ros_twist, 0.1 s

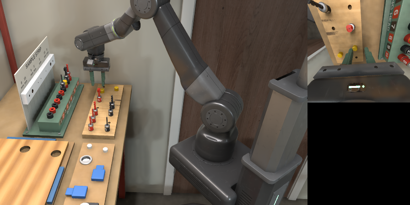R 629 183 925, 0 0 -100, 60 80 0, 36. Camera -431 684 1615, 65 -51 -56, -59 -81 5

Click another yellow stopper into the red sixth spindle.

twist: {linear: {x: -0.012, y: -0.048, z: -0.039}, angular: {x: 0.00, y: 0.00, z: 0.00}}
gripper: {position: 0.036}
